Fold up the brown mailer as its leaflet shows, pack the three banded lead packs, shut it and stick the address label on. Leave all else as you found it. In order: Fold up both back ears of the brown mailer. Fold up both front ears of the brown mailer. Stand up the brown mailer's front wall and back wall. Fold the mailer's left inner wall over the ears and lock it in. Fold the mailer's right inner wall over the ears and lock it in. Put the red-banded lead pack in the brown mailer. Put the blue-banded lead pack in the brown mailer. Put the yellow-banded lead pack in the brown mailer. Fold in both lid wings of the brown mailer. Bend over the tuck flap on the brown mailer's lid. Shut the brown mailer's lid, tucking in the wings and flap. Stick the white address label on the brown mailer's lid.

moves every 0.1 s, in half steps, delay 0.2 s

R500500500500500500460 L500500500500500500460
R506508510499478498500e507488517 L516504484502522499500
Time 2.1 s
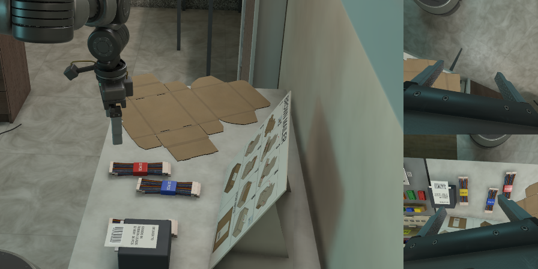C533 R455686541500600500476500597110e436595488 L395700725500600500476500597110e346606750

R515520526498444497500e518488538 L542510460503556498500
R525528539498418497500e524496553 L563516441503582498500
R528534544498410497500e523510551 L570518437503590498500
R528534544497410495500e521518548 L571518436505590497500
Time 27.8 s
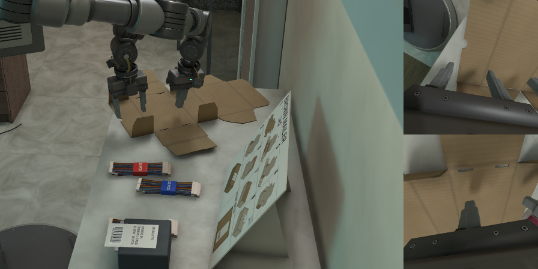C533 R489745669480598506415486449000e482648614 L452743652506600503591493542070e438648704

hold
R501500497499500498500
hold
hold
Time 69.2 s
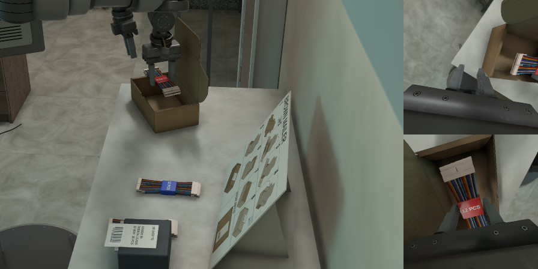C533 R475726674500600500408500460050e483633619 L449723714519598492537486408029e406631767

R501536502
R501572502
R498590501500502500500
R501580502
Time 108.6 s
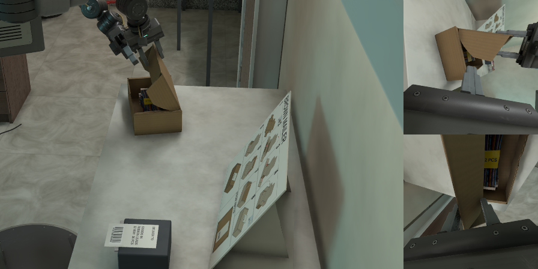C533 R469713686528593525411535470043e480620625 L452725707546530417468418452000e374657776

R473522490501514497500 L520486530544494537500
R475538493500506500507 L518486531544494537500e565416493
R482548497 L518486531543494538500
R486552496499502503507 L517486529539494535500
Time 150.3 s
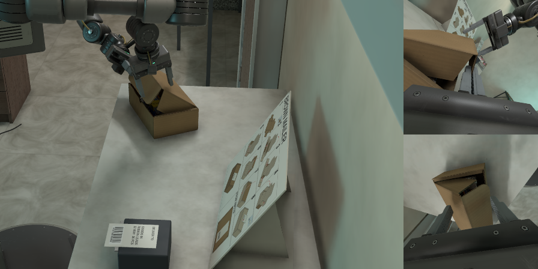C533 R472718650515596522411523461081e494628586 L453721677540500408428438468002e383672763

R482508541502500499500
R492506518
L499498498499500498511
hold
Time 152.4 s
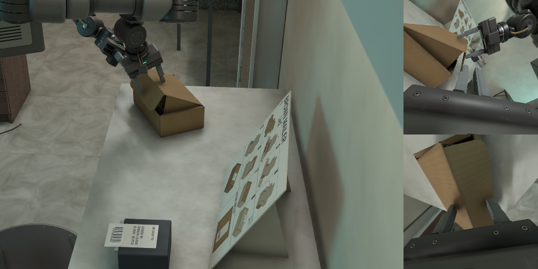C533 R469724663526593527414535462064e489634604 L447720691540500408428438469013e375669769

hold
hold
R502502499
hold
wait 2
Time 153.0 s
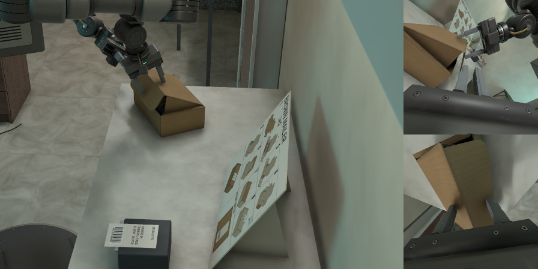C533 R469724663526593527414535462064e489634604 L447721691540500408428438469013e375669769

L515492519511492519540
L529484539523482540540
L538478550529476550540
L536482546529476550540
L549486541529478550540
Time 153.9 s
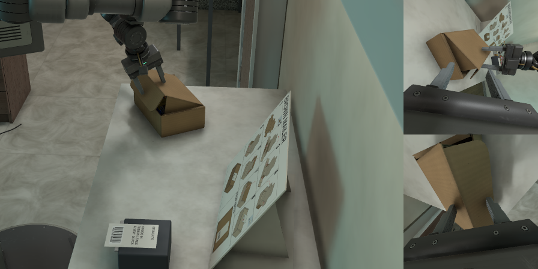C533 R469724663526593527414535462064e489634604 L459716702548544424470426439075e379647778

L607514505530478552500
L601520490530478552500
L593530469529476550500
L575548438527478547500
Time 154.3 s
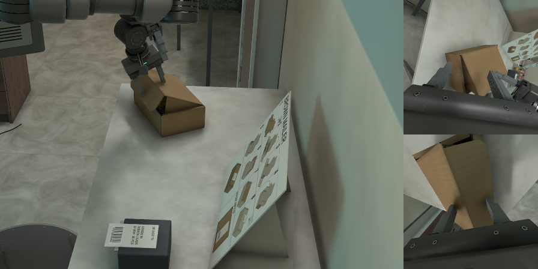C533 R469725663526593527414535462064e489634604 L479718705538572442505436423076e403636768

L560560417527480542500
L540570413520486530500
L521570428513492518500
L500560452505496509500
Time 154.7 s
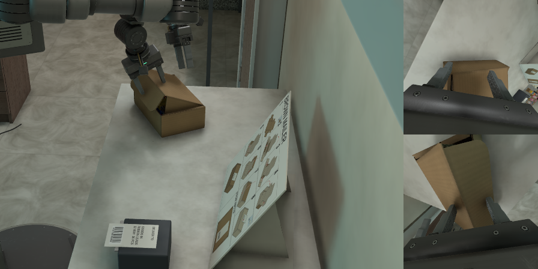C533 R469725663526593527414535462064e489634604 L495727695518591462535458416076e429634739

R498500501499500498494 L487542470
R498496504499496498500 L488522486
R498492504500492500492
R503488505
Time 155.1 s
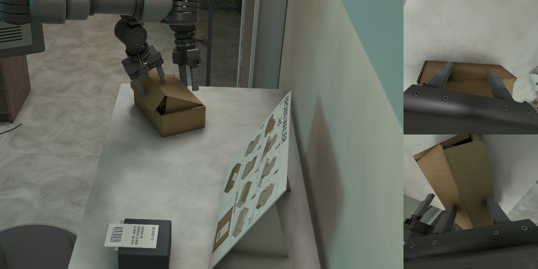C533 R469725663526593527414535463064e489634604 L497738684511594468542466416076e436641721

R509490504 L499502498
R512492505
R513494506501500497496
R513496506
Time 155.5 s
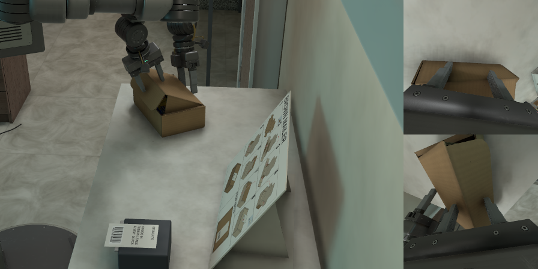C533 R469723664525593528415535459056e490633603 L497739683512594468542466416076e435642721

R510498506
R506500503
R506502503
hold
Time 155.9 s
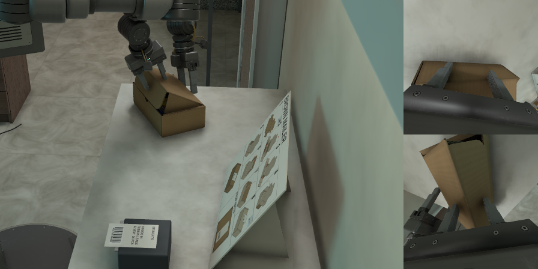C533 R471722665525593528416535459053e490632603 L496739683512594468542466416076e435642721

R503502501500500500500
hold
hold
R500500500500498500494
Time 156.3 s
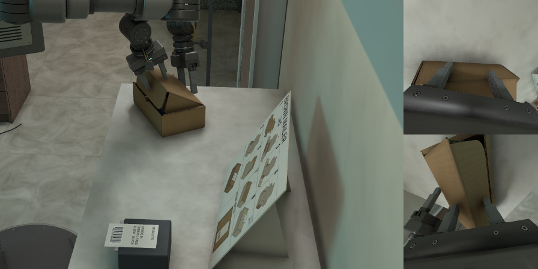C533 R472722665525593528416535459052e490632602 L496739683512594468542466416076e435642721

R500500500502496499493
R500502500
R503506501502500496500
R503510501
R503514501501500497503
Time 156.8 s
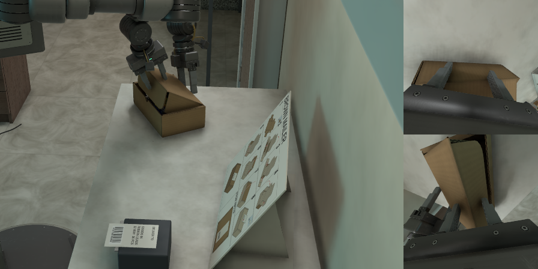C533 R472722665525592529416536458046e490633602 L496739683512594468542466416076e435642721

R500518500
R500522500500500500507
R500524500
R500524500498500501493
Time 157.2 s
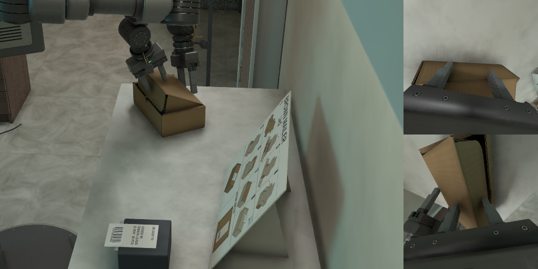C533 R472724665526592530417537459050e490635602 L496739683512594468542466416076e435642721

R496520498494500510500e498502501
R487516494489500520540e502494499
R464518482490500522540e500506496
R445524472491500517540
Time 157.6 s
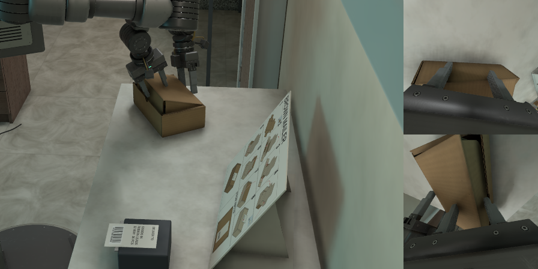C533 R471728665524593528416534458055e490637602 L496739683512594468542466416076e435642721

R454524476494500513540 L500498500
R477520488494500510540
R494520497495500507530
R498522501497500506500
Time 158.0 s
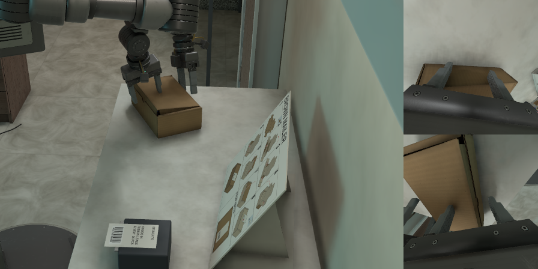C533 R464732661513597522413521457080e489640601 L496739683512594468542466416076e435642721

R501520502
R500514500
hold
R500506500
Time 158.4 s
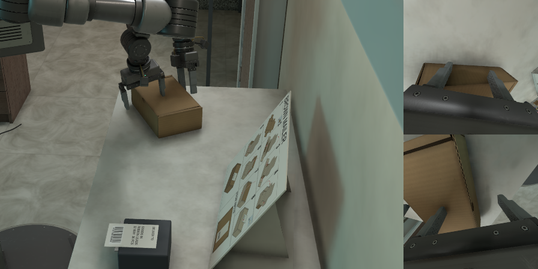C533 R463736661509598520412517456110e489642601 L496739683512594468542466416076e435642721

R499494498
R500482500
R505462501500500500500
R506450503501500497500
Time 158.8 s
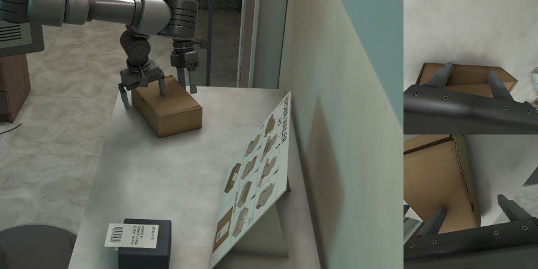C533 R463736661509597521412518456110e489643601 L496739683512594468542466416076e435642721

R506462503
hold
R500500500
hold
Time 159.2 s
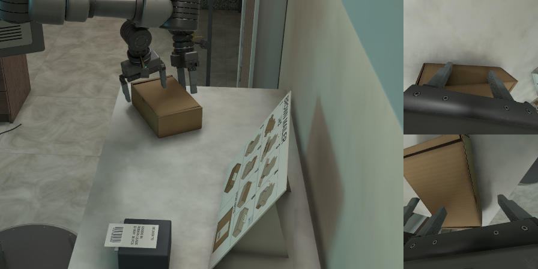C533 R464728661510597521412519456110e490637601 L496739683512594468542466416076e435642721

hold
hold
hold
R498498501
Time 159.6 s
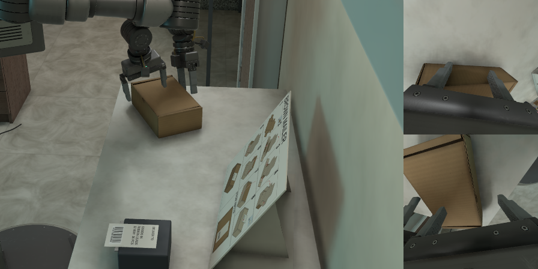C533 R464728661510597521412518456110e490637601 L496739683512594468542466416076e435642721

hold
hold
hold
R519482457507500505460e519484433
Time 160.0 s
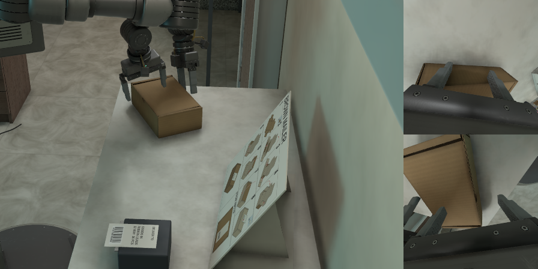C533 R464728661510597521412518456110e490637601 L496739683512594468542466416076e435642721

R538464414514498508460
R553458388518494503460
R556468389518486494460
R558478397517476481460
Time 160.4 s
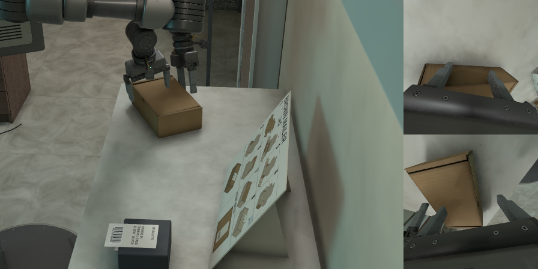C533 R468724651507596526412518457100e493634589 L496739684512594468542466416076e435642721

R560484403517470469460 L498494504500500500460
R560490408518466464466e454514316 L497464511500500500460
R562492404519466461500e432514315 L496430509500500500460
R561492402517466462500 L491416489501500497460
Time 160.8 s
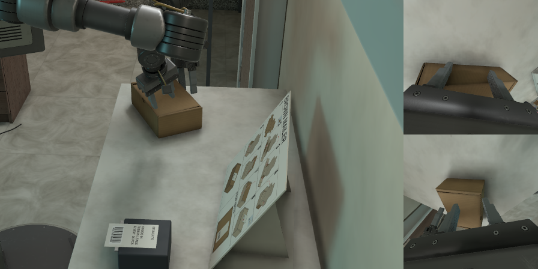C533 R480720631515591539424536446043e492634554 L496738683512594468542466416076e435642721

R559490402517464462500 L482424462501500497460
R552490403519464461500 L478438439501500497460
R541490403520468463500 L477450428501502497464
R512496394518484467500 L479456424
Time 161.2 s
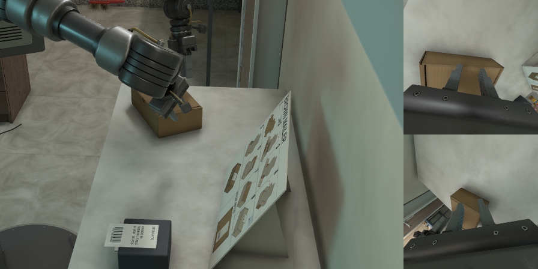C533 R492718612525580554450559437030e477636520 L494723679513594468541466416036e435632728

R483502387518504471500 L482462432502500499500e509470476
R450508390518518478500 L487476457
R434510390517524481500 L493490483
R425512393518526483500
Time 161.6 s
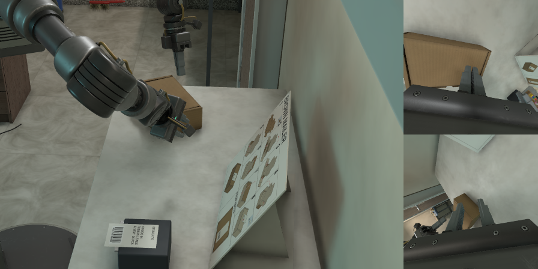C533 R493718590537566565468575442030e457634498 L490715666515594469541466415000e436626725

R425512393516528484500
R426512392516528484500
R429512393516526484500
R444510419514520488500
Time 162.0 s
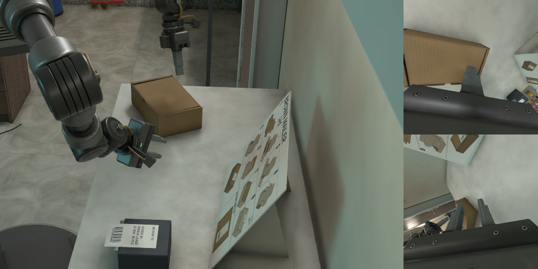C533 R478720569556554563468584456030e443631490 L490714665515594469541466415000e437625724

R459508450509514492500
R473508469508510493500e505538509
R476506470506508494500e506536510
R476506470506508494500e500534507
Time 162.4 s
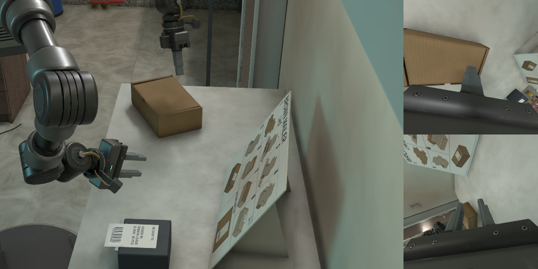C533 R468721554567545559471589466030e441637489 L490714665515594469541466415000e437625724

R476504466506508494500e483528498
R475506468507508496500e466522489
R478504469505508497500e456512484
R479502471504508495500e451508482
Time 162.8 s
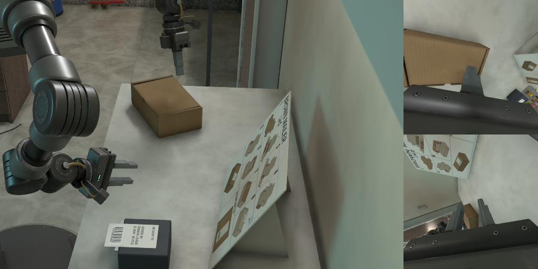C533 R463722547572540557472592471030e441643491 L490715665514594469541466415000e437625724

R480502473504508495500e451506482
R480504473504508495500e452506484
R480504473502506496500e453506486
R480502470502506496500e451504487
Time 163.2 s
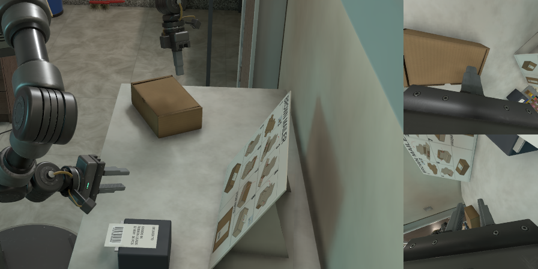C533 R459723542576536555474593476030e431645487 L490715665514594469541466415000e437625724

R477502467504508495500e446506487
R469504453508512493500e423512487
R458506439508516491500e400512486
R451508427510518490500e377516490
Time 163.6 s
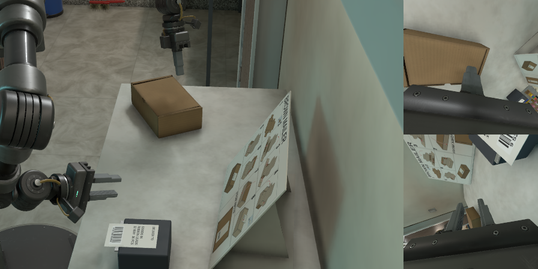C533 R455723535579532552475595479030e422646485 L490715665514594469541466415000e437625724

R448514410514520485500e352532504
R452522396518522478500e331558528
R474534402518516471500e341594560
R503544422516508468500e374632594
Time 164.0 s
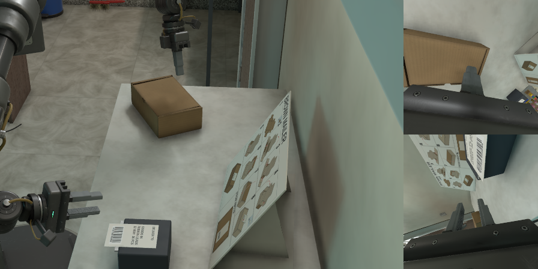C533 R446726520587521544482598490030e399650483 L490714665514594469541466415000e437625724

R517538453511504475500e429618589
R511524480
hold
R504502502
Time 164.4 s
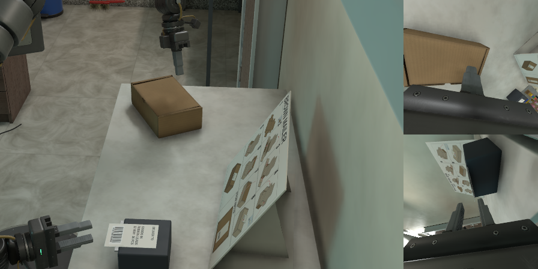C533 R444733506591501540499600500030e374671498 L490714665515594469541466415000e437625724

hold
hold
hold
hold
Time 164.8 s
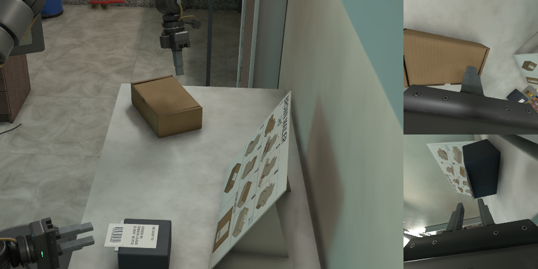C533 R445733506592500540500600500030e373674500 L490714665515594469541466415000e437625724

R501498502
R501498502
hold
hold
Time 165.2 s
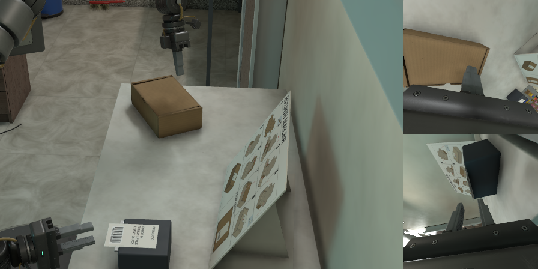C533 R445733506592500540500600500030e373674500 L490714665514594469541466415000e437625724

R523502500
R547504501e517500493
R557506499e518500494
R546504499500500500470e512500497
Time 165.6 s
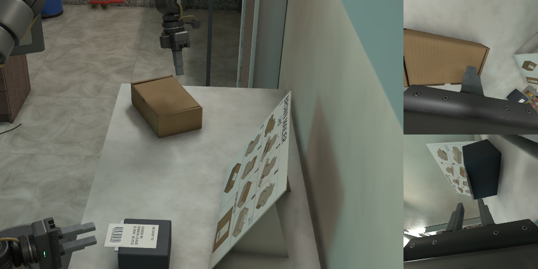C533 R447733506592500540500600500030e374674500 L490714665515594469541466415000e437625724

R527502498e509498499
hold
hold
hold
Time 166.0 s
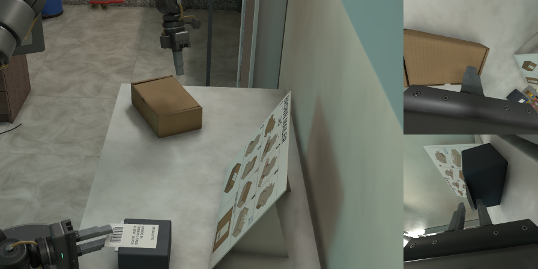C533 R456734506592500540500600500018e377674499 L490714665514594469541466415000e437625724

hold
hold
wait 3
R498498501
R494480501
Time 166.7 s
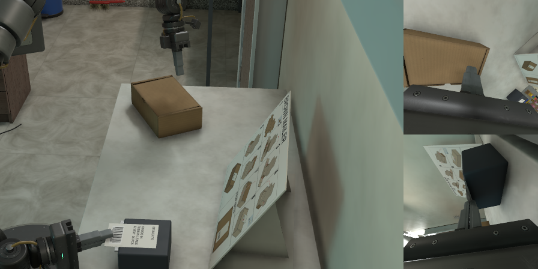C533 R456734506592500540500600500000e377674499 L490714665514594469541466415000e437625724

R488460503
R482448506
R483446510
R486446512e488438472
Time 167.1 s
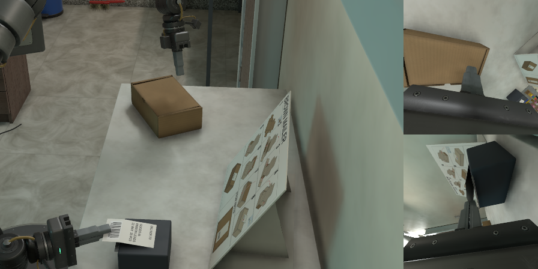C533 R454729506592500540500600500000e376670496 L490714665514594469541466415000e437625724

R489452520500498500500e489444476
R503468558500494500500
R520486602500490500500
R532496627500486500500e560498484
